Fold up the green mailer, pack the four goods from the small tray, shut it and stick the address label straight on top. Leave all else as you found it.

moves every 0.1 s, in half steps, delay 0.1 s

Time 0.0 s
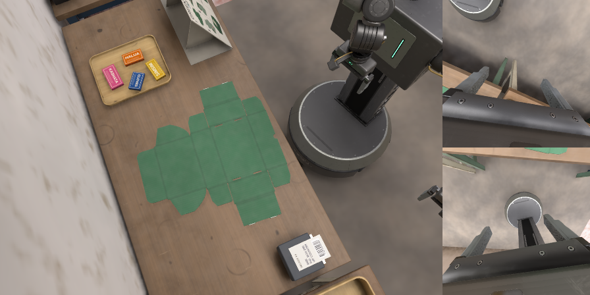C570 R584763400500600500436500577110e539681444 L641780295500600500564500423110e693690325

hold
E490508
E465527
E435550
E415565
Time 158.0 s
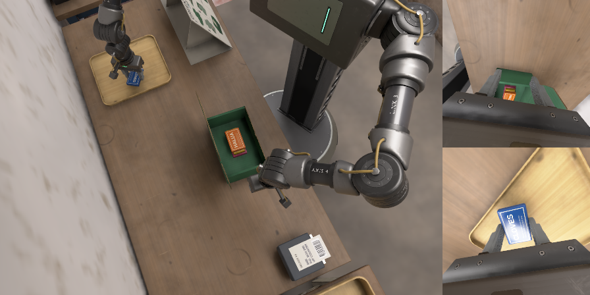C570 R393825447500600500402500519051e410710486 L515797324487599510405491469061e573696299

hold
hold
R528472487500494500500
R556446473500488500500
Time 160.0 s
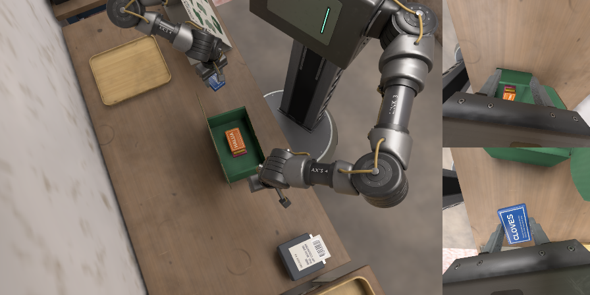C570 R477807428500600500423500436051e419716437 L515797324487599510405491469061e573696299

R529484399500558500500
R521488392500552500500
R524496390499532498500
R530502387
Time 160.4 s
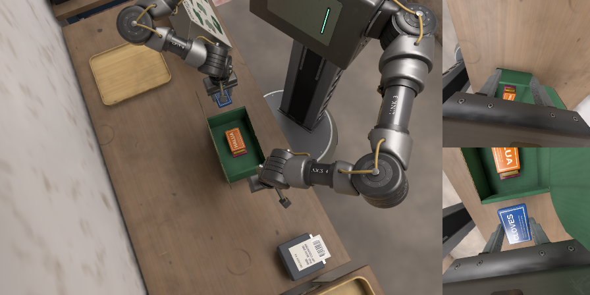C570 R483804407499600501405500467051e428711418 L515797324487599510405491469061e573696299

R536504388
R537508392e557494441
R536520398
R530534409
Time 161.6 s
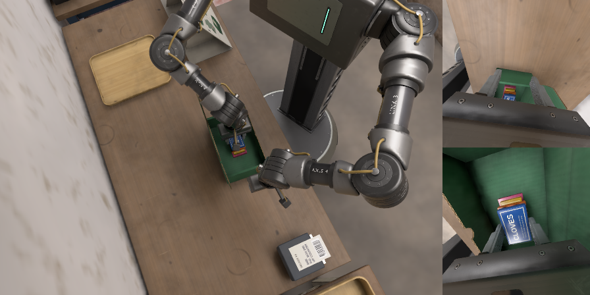C570 R494823375500600500405500470051e449723402 L515797324487599510405491469061e573696299

hold
R500486503501500502514 L510506515491500502500
R500470503 L522510529483498504500
R501460502500500500500e492468494 L528512536478498505500
R501460502 L526510533478498505500
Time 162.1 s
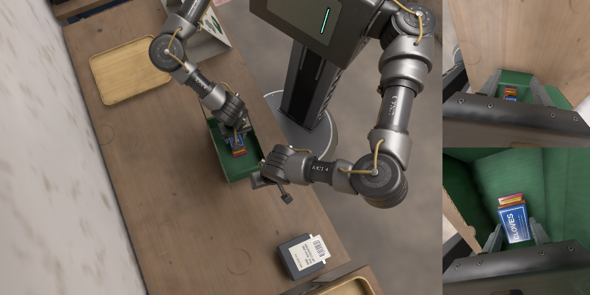C570 R494820375499600500405499470061e449721402 L517798327486599505406488469061e573697299

R500462503 L515508521e482502507
R504462507 L506504508
R511454519500500506500 L500500500
R523446533496500514500e525448468 L500500500500500500500
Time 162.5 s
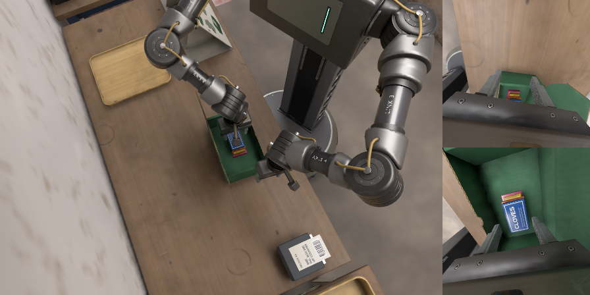C570 R494812376500600500405500470065e447715401 L520800331484599495406483470061e570698300

R538442554493500522500e563434444 L501498502
R546448569492500525500e598424430
R532468549496500520500
R511486522
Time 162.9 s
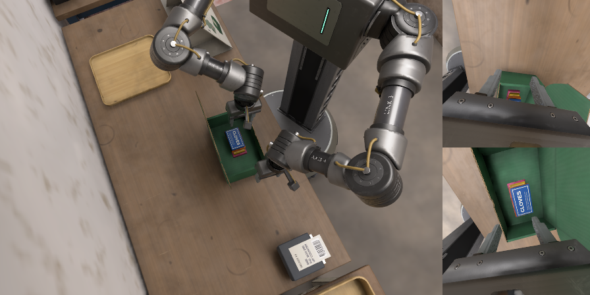C570 R501802386487599495406486470065e458703391 L520800331484599495406483470061e570698300

R498500504501500502500
hold
hold
hold
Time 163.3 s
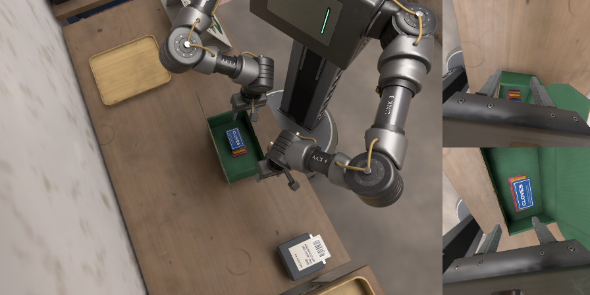C570 R502800388483598495406482470065e463700389 L520800331484599495406483470061e570698300

hold
R504498499 L504498499
hold
hold
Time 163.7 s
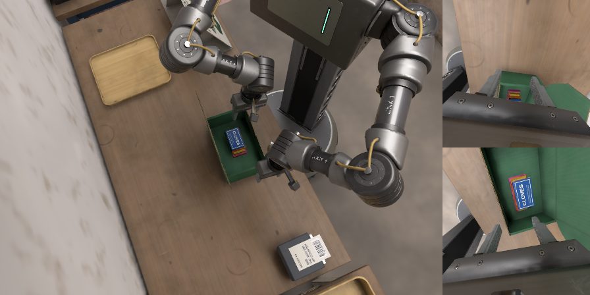C570 R502800388483598495406482470065e463700389 L521800331483598495406483470061e570698300

hold
L501500502
hold
B499500495
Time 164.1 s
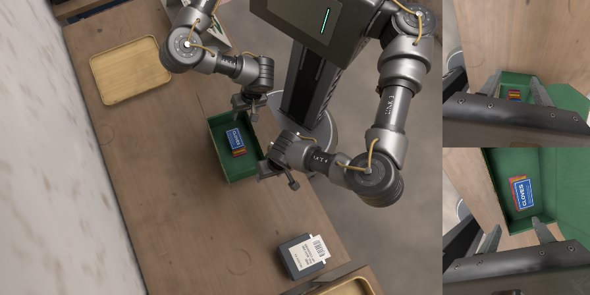C570 R502800388483598495406482470065e463700389 L521800331483599495406483470061e571697300

B496500481
R500500503 L498500501 B492500463
L496498504 B490500454
B491500457
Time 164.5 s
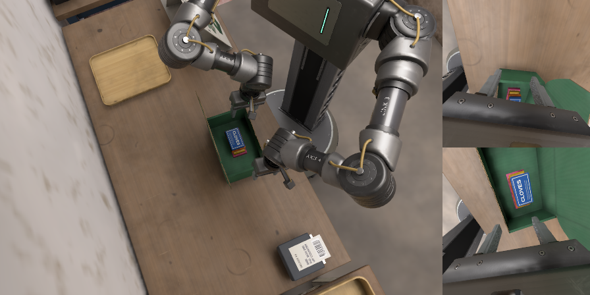C570 R501800392483598496405482475065e461700395 L516800334483598496405483475061e564698301

B494500471
L503500497
hold
R502500494 L505502494
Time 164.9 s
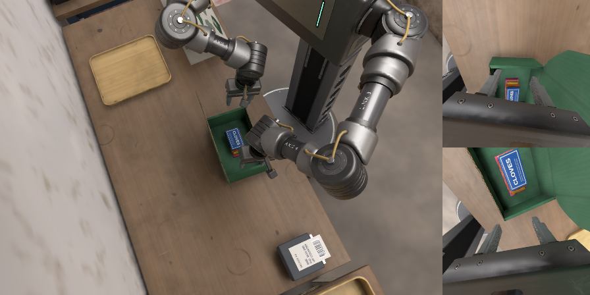C570 R498800401483598497403482484065e459700407 L507799342483599497403483484061e552698304

hold
hold
hold
hold
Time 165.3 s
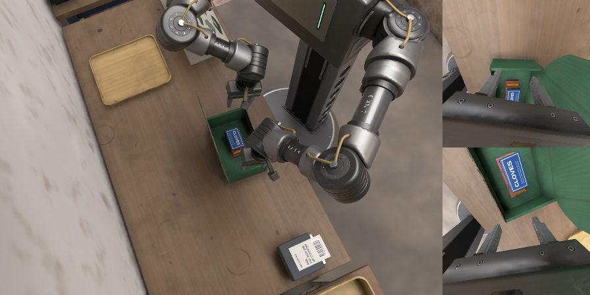C570 R498800400483598497403482483065e459700406 L508800341483599497403483483061e553698303

hold
R466490521491490486496 L489516501503488484527
R432480544480480471495 L479528506507476471500
R406474555474478466500 L475536510505478473500
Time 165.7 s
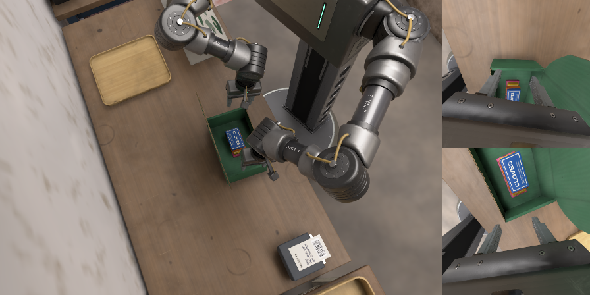C570 R497799401485599495403485481065e455700409 L508801341486599498403486481061e551698305

R400476553476480470500 L479538511502486483500
R400478537478488480500 L493542505501494493500
R399478520480496490500 L507544498
R396482509481500494500e450492677 L510530495
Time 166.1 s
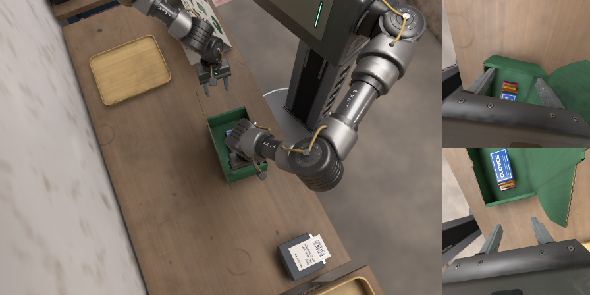C570 R477795411507597478405500470060e423700450 L504809343501600500405501469088e543704310

R390486504483500495500
R386498487481500494500
R392508471481500494500
R430508473
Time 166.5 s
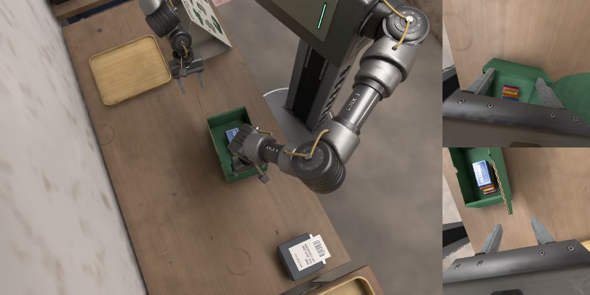C570 R455792411511593466405500470060e416699481 L505812342500600500405500469088e543707311

R474502485
hold
R504498498499500501500
hold
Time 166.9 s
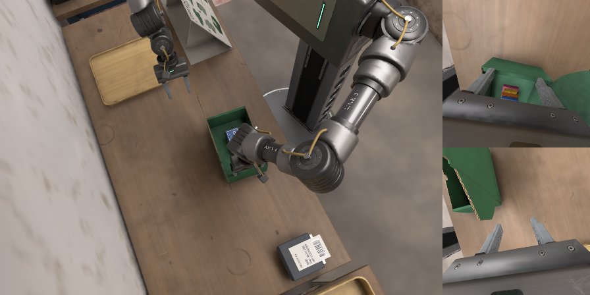C570 R446793407512592462405500470060e416701485 L505812342500600500405500469088e543707311

hold
hold
R501500499
R500500497 L500502497
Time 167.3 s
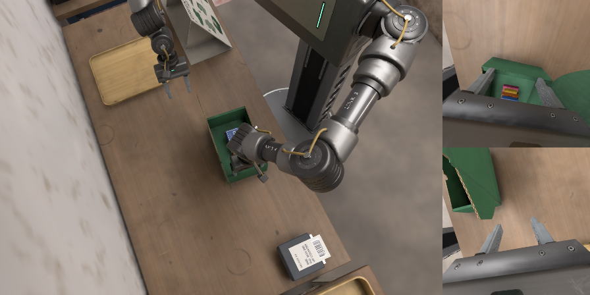C570 R446793408512591461405500470060e416701486 L505812342500600500405500469088e543707311

hold
L497500500
R500502500
hold
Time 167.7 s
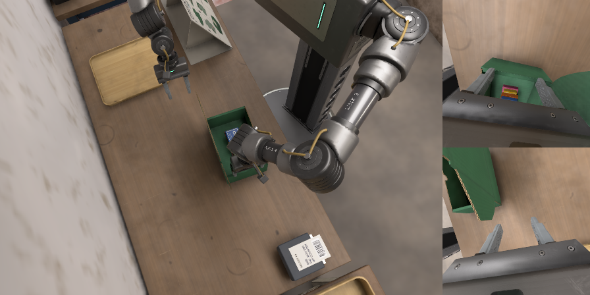C570 R446793408512591461405500469060e416701486 L504813342500600500405500469088e543707311

hold
L500502500
L501506501
L501510501
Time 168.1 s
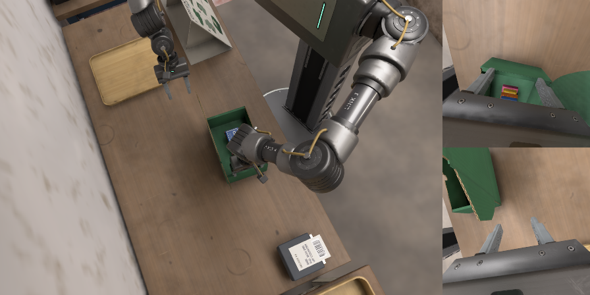C570 R446793407512591461405500470060e416701485 L504813342500600500405500469088e543707311

L500512500
L500512500
hold
hold
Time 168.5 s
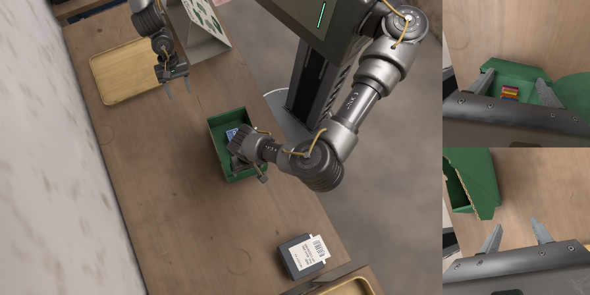C570 R446793408512591461405500469060e416701485 L504814342500600500405500469088e543708311

hold
R510506474487500494500
R524512455472500489500e505540518 L501514499
R540514461473500492500e507546517
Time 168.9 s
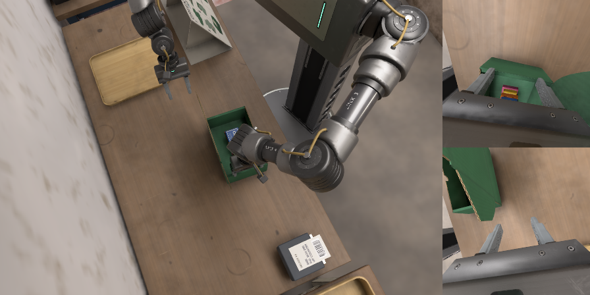C570 R447793406513590458405500470060e416703486 L504814342500600500405500469088e543708311

R552510477478500494510e506538511 L501512499
R566506489486500495500
R569502492486500495520
R567500479480500493500
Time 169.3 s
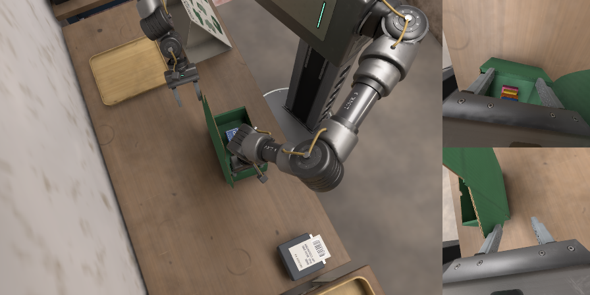C570 R457796401518582445405500469068e417711488 L504814342500600500405500469088e543708311

R559500461470500489495
R545500443464500487500 L500512500
R531500434461500487460
R521498425462500488460e523562489
